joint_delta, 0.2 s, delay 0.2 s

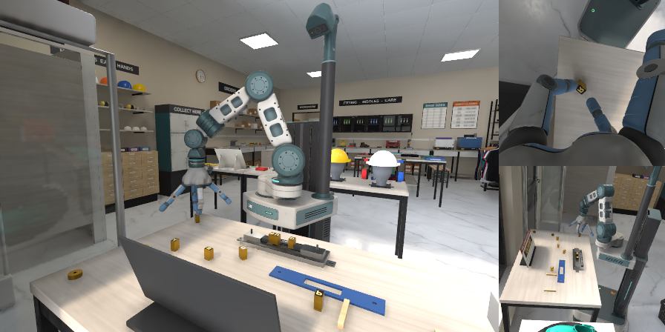R joints -61 105 14 120 0 45 -119, 377 -84 54, 0 0 -100, 25 97 0, 32, tips 0 -25 158, 124 0 138, 0 25 157, -124 0 138. Torso joints 594. Base. Camera 765 706 324, -62 -77 -12, -78 63 1

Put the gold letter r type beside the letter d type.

R507496530504500466497500t500500500i500500500m500500500r501500501 B500500500
